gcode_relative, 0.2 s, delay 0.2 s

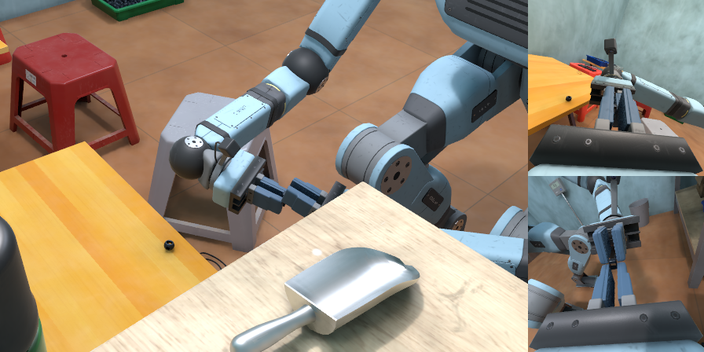R 553 -135 93, -35 92 -15, 93 32 -19, 9. L 549 -105 126, 36 -88 30, -93 -32 19, 10. Camera 1239 481 861, -57 -54 -62, -72 69 6

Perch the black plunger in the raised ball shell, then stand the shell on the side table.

T1 G91 G1 X0.0 Y0.0 Z0.0 A0.0 B0.0 C0.0 S39.9
T2 G91 G1 X0.0 Y0.0 Z0.0 A0.0 B0.0 C0.0 S7.4
